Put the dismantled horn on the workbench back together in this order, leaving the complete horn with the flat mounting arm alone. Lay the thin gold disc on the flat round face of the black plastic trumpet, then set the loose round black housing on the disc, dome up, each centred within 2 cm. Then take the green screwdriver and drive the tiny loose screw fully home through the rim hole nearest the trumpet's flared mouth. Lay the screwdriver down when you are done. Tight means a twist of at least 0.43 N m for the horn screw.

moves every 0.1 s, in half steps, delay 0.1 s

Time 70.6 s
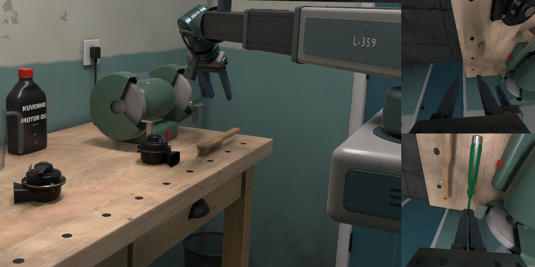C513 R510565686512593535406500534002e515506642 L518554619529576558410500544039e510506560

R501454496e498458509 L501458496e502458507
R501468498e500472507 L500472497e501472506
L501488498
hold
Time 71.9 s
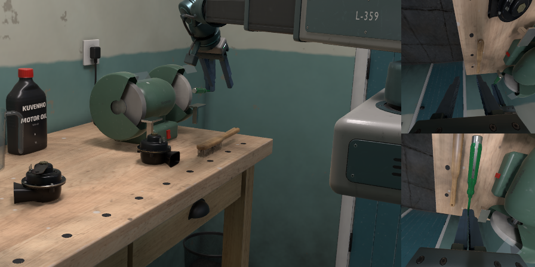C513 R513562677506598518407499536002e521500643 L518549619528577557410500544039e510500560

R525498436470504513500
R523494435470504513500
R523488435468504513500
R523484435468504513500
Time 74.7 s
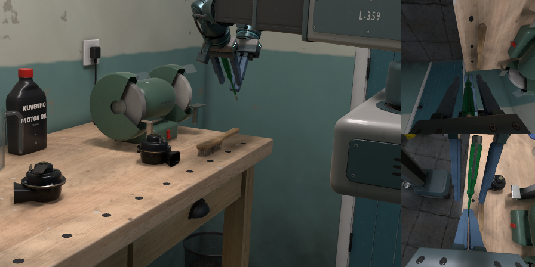C513 R527555639478587455410500544002e550500643 L525549634528577557410500544039e516500574

hold
hold
L501496496500500503500
L499496494
hold
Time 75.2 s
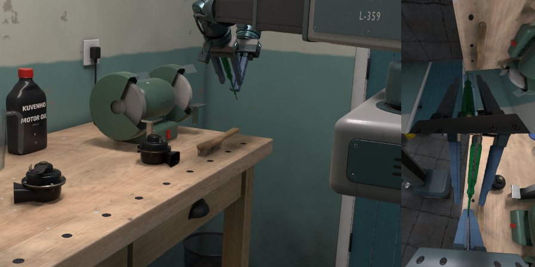C513 R527555639478587455410500544002e550500643 L525549634527577557410499544039e516500574

hold
hold
L501496496500500500460
hold
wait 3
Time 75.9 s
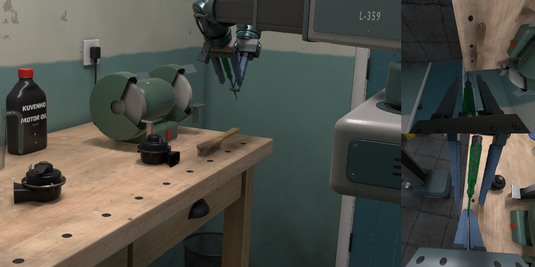C513 R527555639478587455410500544002e550500643 L525549633527577557410499544025e516500574

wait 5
R501494496500500500522
hold
hold
hold
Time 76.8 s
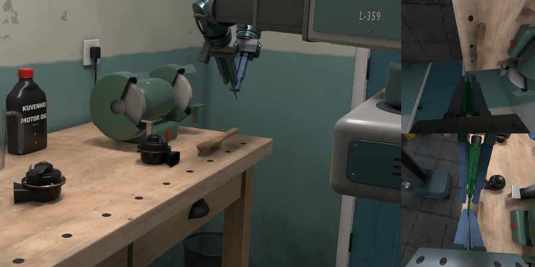C513 R527555639478586455410500544006e550500643 L525549633528577557410500544014e516500574

hold
hold
hold
hold
L491494476
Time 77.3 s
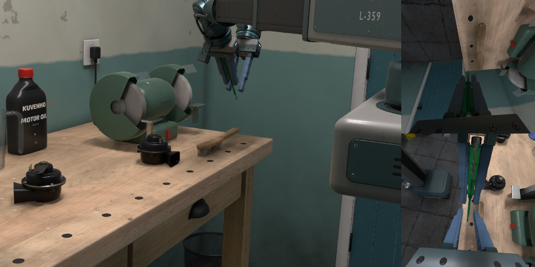C513 R527555638478586455410500544024e550500643 L525549633527577557410499544014e516500574

L479494455
L474494444
L475496449498496499500
L482500467492486494500
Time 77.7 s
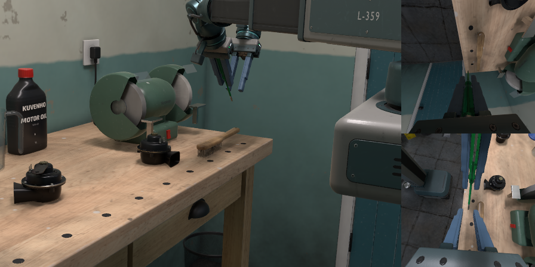C513 R527555638478586455410500544024e550500643 L521549624527577557410500544014e513500566

L485506486484474485500
R501496498 L482510494476458475500
L478512493471446469500
L477514491469440467500
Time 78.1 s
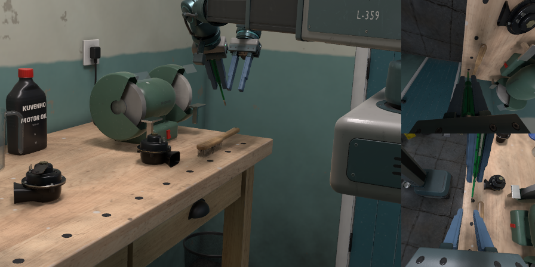C513 R527555639478587455410500544024e550500643 L516552621525582552403522513014e510500566

L477512491468436469500
L479512492470434470500
L479512492471434471500
L477510491470434473500
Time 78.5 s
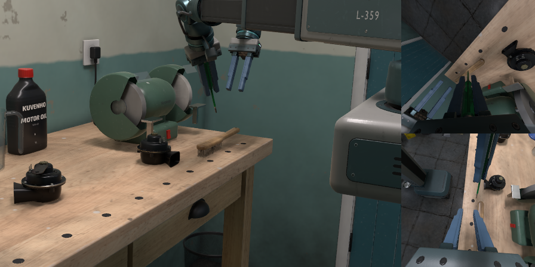C513 R527555639478586455410500544024e550500643 L511555620521587544418540460014e507500569

L476510492472432474500
L476508492472432477500
L477508491473430480500
L477506491474430481500
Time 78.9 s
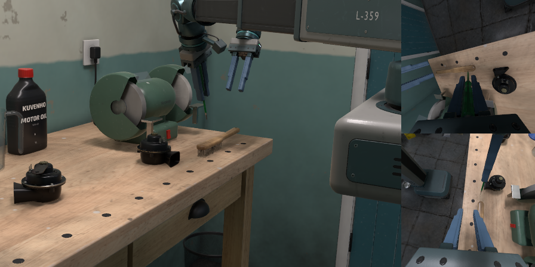C513 R527555639478586455410500544024e550500643 L505558619518592535458539418014e504500574

L479506492476430482500
L477504491476428482500
L476504492476426485500
L476504492478426489500
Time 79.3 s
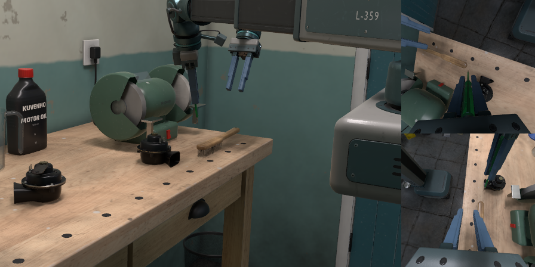C513 R527555639478586455410500544024e550500643 L501560618514595527506527404014e502500577

L477502491480426490500
L477502491480426490500
L477502491480426493500
L477500491482424494500
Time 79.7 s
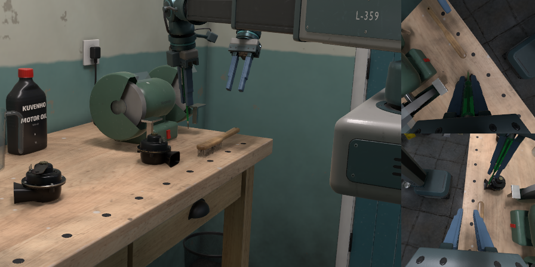C513 R527555639478586455410500544024e550500643 L495562616509598518559509420014e500500581

L479500492484424495500
L478498493484424498500
L476498492483424500500
L477498491484424501500
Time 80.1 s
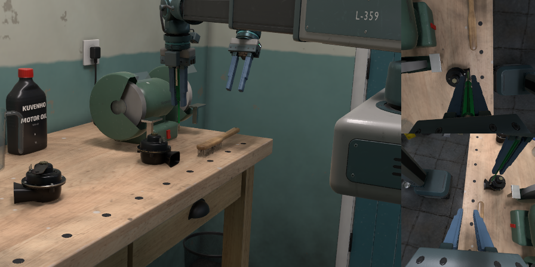C513 R527555639478586455410500544024e550500643 L490563615504600508596498472014e497500587

L479496492488426503500
L483494492490440503500
L489494494493458502500
L494496495496478502500
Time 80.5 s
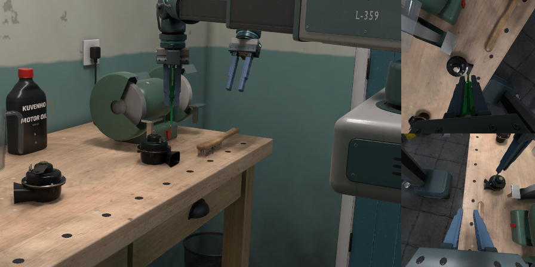C513 R527555639478587455410500544024e550500643 L486563614501600501599499517014e495500590

hold
hold
L502496497500500500500
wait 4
L501496498502500501507
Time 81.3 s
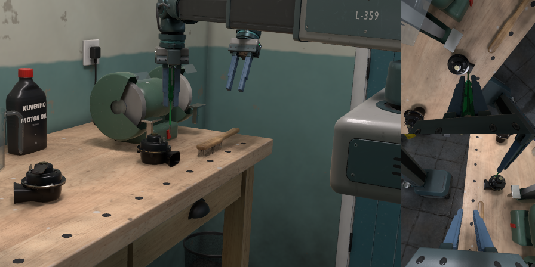C513 R527555639478586455410500544024e550500643 L486563614500600500598500520014e495500590

hold
hold
hold
hold
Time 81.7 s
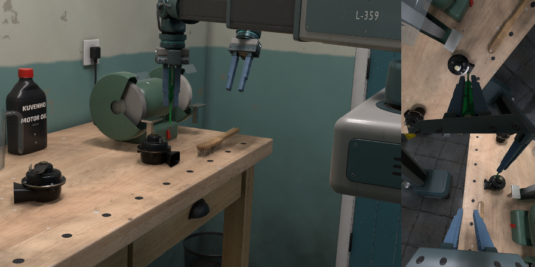C513 R527555639478587455410500544024e550500643 L486563614500600500598500520015e496500590

L502496497500500500507
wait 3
R500500497 L500500497
R500514497e500518500 L500514497e497518500
R502528497e500532500 L500528497e499532502
R502536497e500540500 L501536498e499540502
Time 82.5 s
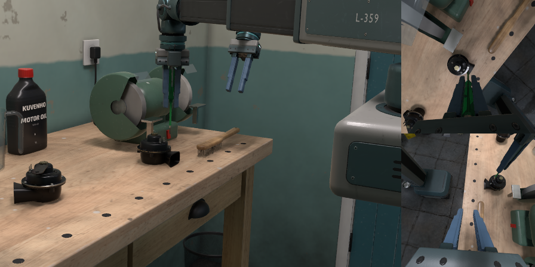C513 R527556639478587455410500544024e550502643 L486565614500600500598500520015e496502590

R501532498e500536500 L501532498e499536502
R500518497e500524500 L502518497e499524502
hold
L500496497500502500507
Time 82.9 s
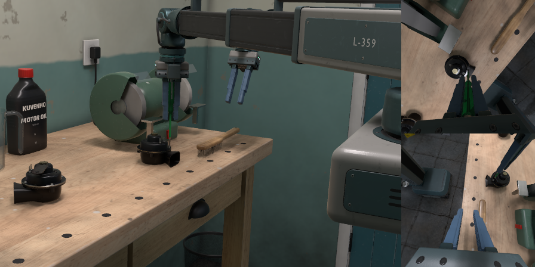C513 R527564639478586455410500544024e550509643 L486572614500600500598500520015e496509590

L501496498
hold
hold
hold
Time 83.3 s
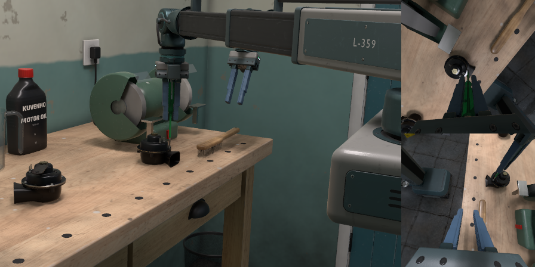C513 R527564639478586455410500544024e550509643 L486572614500600500598500519015e496509590

L500496497
hold
hold
hold
L502496497
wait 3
R501498498 L501498498
R502504497 L501504498
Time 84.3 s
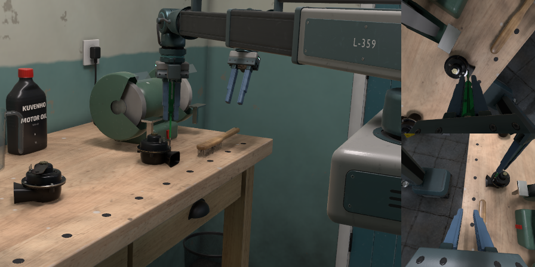C513 R527564639478586455410500544024e550509643 L486572614500600500598500519015e496509590

R502506497 L501506498
hold
hold
R497500500
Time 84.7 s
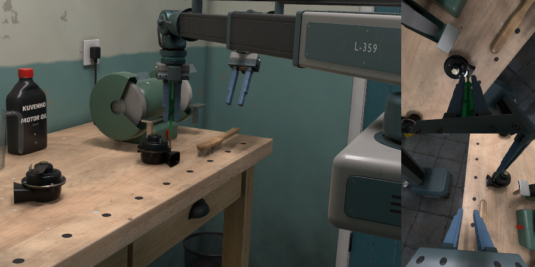C513 R528565638478587455410500544024e550510643 L486573614499600500598501519015e496510591

hold
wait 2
R498498499
R498496499 L498496499
hold
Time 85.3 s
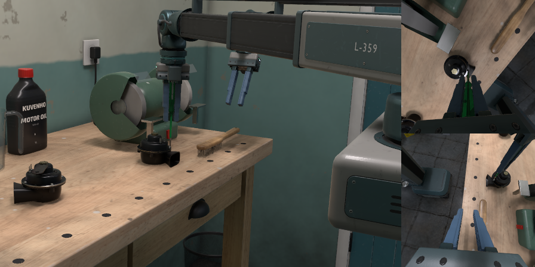C513 R528565638478586455410500544024e550510643 L486573614499600500598501519015e496510591

hold
hold
L501496498501548498490
L502496497501598498500
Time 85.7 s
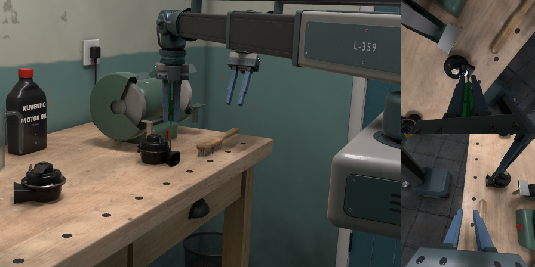C513 R527565638478587455410500544024e550510643 L486573614500600500599500514015e496510591

L502496497501616498500
L502496497501618498500
L502496497501618498500
L502496497500618500500
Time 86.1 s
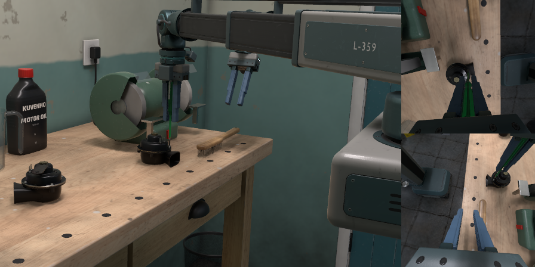C513 R527565638478587455410500544024e550510643 L486573613500600500575500434014e496510590

L504496495498618499500
L502496494498618499500
L501496496500618497500
L501496496498618496500
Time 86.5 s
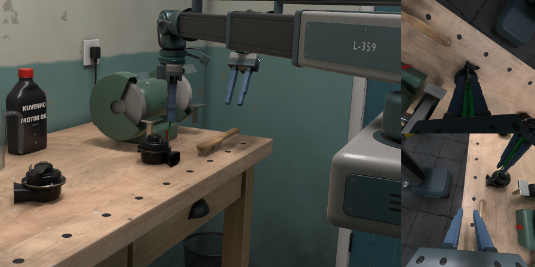C513 R527565638478587455410500544024e550510643 L486573613499600501496501400014e496510589

R501496498 L501496496497620498500
L502496494498620499500
L502496494498618499500
L499496494498618499500
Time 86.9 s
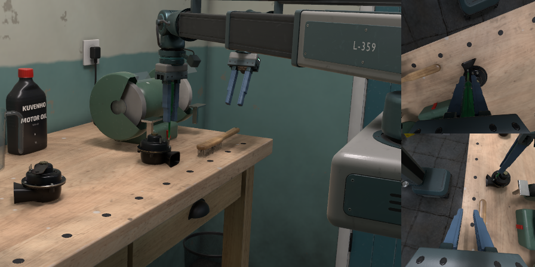C513 R527565639478586455410500544024e550510643 L486573613500600501419500441014e496510590

L500496497498618499500
L500496497497618500500
L500496497497618500500
L500496497498618499500
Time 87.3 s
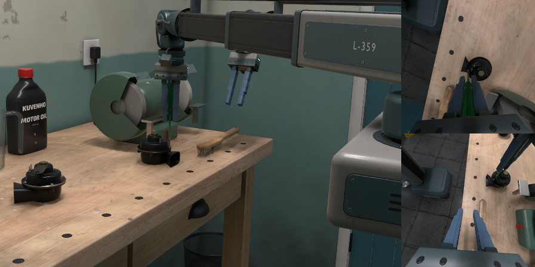C513 R527565639478586455410500544024e550510643 L485573613500600500403500525014e495510590

L500496497498618499500
L500496497500618500500
L501496498500618500500
L501496498500618500500
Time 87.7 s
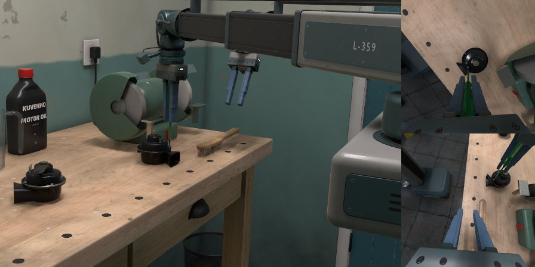C513 R527565639478586455410500544024e550510643 L485573614500600500459500591014e495510590

L501496498500618500500
L502496497500618500500
L502496497500620500500
L502496497500612500500
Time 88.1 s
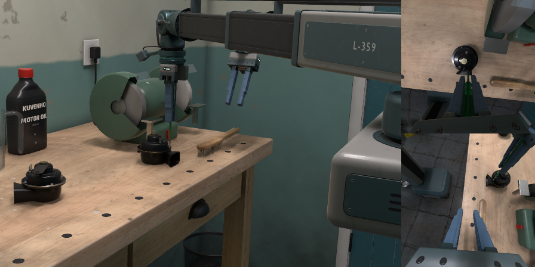C513 R527565639478586455410500544024e550510643 L486573614500600501545500589014e496510590

L502496497498568499500
L502496497500524500500
hold
hold
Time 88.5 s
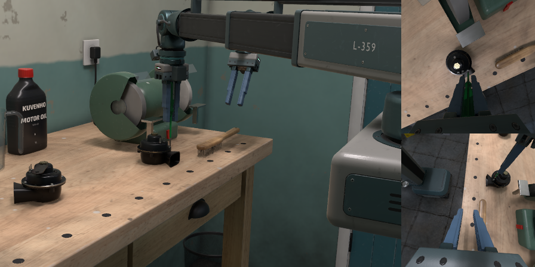C513 R527565639478586455410500544024e550510643 L486573614500600501577500563014e496510590

L500496497
R501494498 L500494497
R500492497 L500492497
R501492496
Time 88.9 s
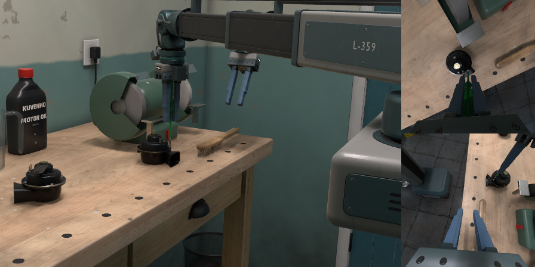C513 R527564639478586455410500544024e550510643 L486573614500600501577500563014e496510590

hold
L502494497
hold
R501494498
L500494497500498500500
L500494497500460500500
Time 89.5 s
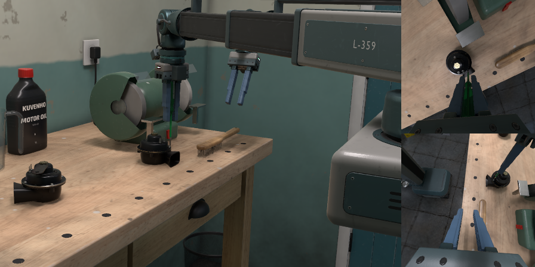C513 R527564639478586455410500544024e550509643 L486573614500600501577500564014e496509590

L500496497500412500500
L500496497500390500500
L500496497500384500500
L500496497500384500500
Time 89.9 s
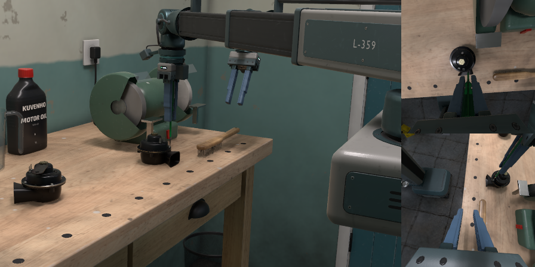C513 R527564639478586455410500544024e550509643 L485573614500600500523500597014e495509590

L499496494499384502500
L499496494499382502500
L501496496502382501500
L501496496502384501500
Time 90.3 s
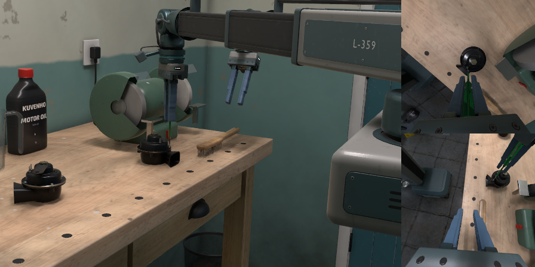C513 R527564639478586455410500544024e550509643 L485573613500600499438500579014e495509590

L501496496500384500500
L502496497500382500500
L502496497500382500500
L502496497500384500500
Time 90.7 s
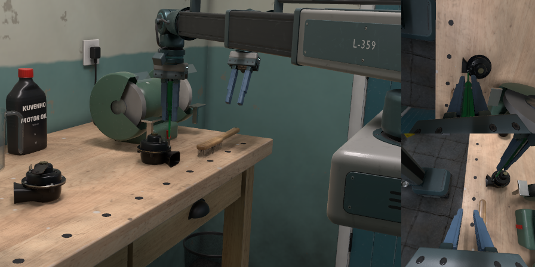C513 R527564639478586455410500544024e550509643 L485573613500600500400500502014e495509590

L502496497502384501500
L502496497502384501500
L504496498500384500500
L504496498500382500500
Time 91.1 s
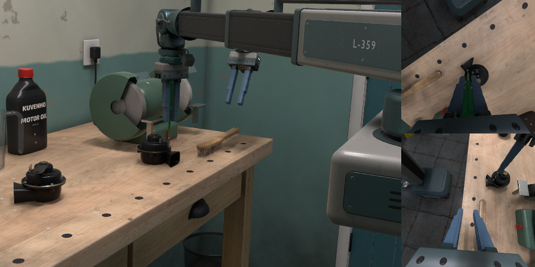C513 R527564639478586455410500544024e550509643 L486572613500600500435500424014e496509590

L503496500500382500500
L501496498502384501500
L501496498502384501500
L501496498500382500500
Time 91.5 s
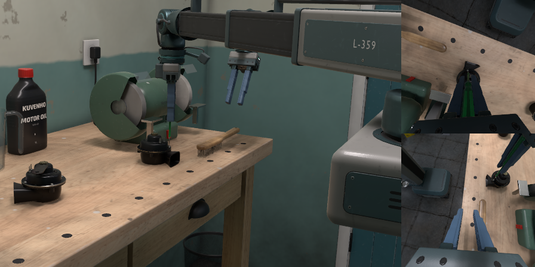C513 R527564639478586455410500544024e550509643 L486573613500600500519500402014e496509590

L501496498500382500500
L501496498502384501500
L501496498502384501500
L500496500500382500500
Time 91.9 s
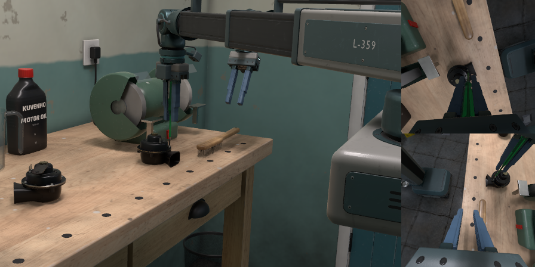C513 R527564639478586455410500544024e550509643 L486573613500600500588500453014e496509590

L500496500500386500500
L500496497500424500500
L500496497502470501500
hold
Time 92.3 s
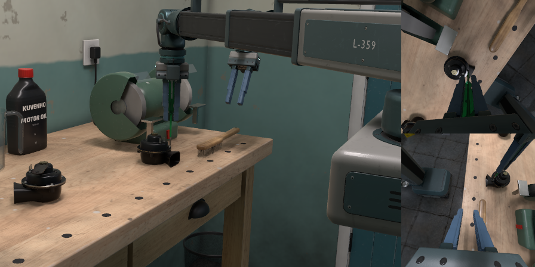C513 R527564639478586455410500544024e550509643 L486573614500600500599500516014e496509590

L502496497500500500500
hold
R500498497 L501498498
R500502497 L500502497
R502502497 L500502497
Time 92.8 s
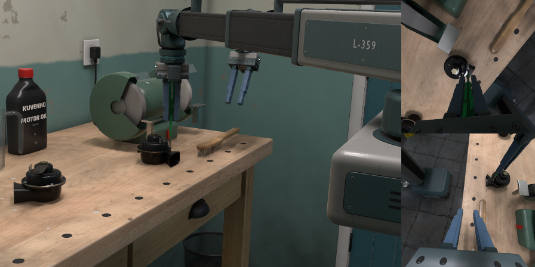C513 R527565639478586455410500544024e550510643 L486573614500600500598500519014e496510590

R502498497
hold
hold
L500498497500550500500
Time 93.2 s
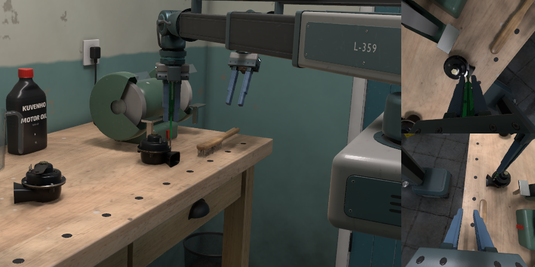C513 R528565638478586455410500544024e550510643 L486573614500600501598500519014e496510590

L501498496500598500500
L501498496500616500500
L501498496498618499500
L500498497498618499500
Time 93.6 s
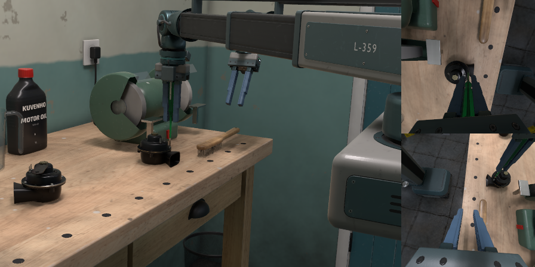C513 R528565638478586455410500544024e550510643 L486573613500600501588501452014e496510590

L501498496498618499500
L501498496498618499500
L501498496498618499500
L501498496498618499500
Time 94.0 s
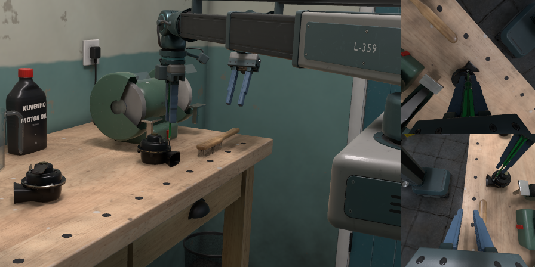C513 R528565638478586455410500544024e550510643 L486573613500600500518500402014e496510590

L501498496498620499500
L498498496498620499500
L498498496497618498500
L500498497497618498500
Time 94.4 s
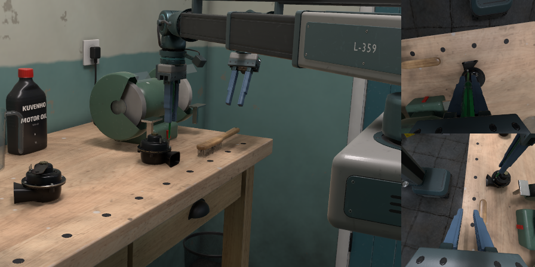C513 R528565638478586455410500544024e550510643 L486573613500600501434500425014e496510590

L500498497498618499500
L500498497498618499500
L500498497498618499500
L500498497498618499500
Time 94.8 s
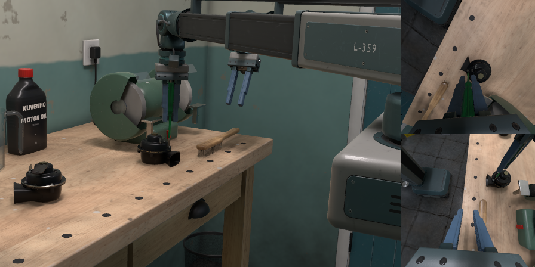C513 R528565638478586455410500544024e550510643 L485573613500600500400500503014e495510590

L500498497498620499500
L500498497497620500500
L500498497497618500500
L500498497498618499500
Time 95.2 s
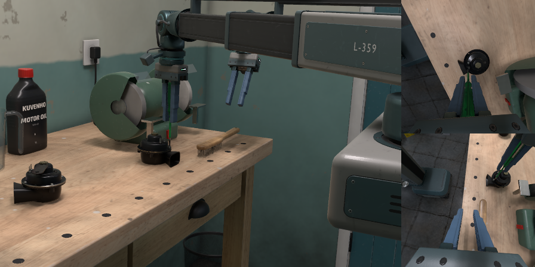C513 R528565638478586455410500544024e550510643 L485573614500600500440500580014e495510590

L500498497498618499500
L500498497500618500500
L500498497499618502500
L500496497499618502500
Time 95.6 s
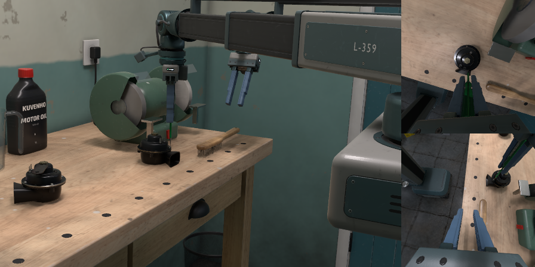C513 R528565638478586455410500544024e550510643 L486573614500600501524499597014e495510590

L500496497500610500500
L500496497500570500500
hold
hold
